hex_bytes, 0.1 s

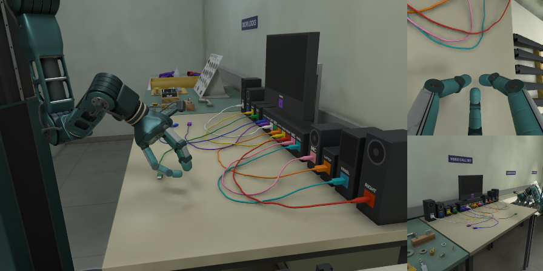R -57 282 642, 61 74 -29, -26 -16 -95, 16, tips 0 -16 153, 14 8 152, -14 8 152. Base. Camera 1210, -1 30 95, 100 3 0

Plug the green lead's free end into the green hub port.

7C37B77D07ED78986AE50800800800800800800800800800800800800
